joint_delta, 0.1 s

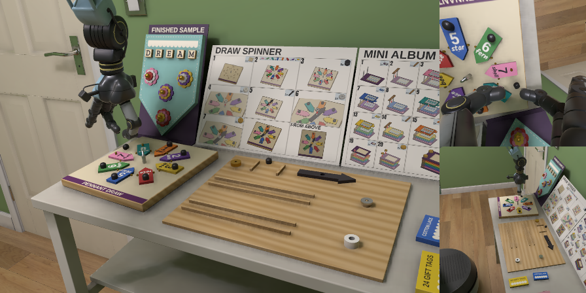R joints -5 54 0 96 7 28 -67, 761 88 80, 3 7 -100, 39 92 7, 25, tips 0 -26 158, 30 119 162, 0 23 160, -30 125 157. Torso joints 637. Camera -135 -589 495, 84 36 -40, 36 -93 -8

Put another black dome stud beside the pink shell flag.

R510514514465476524459499t500499500i500506494m500500500r500500500
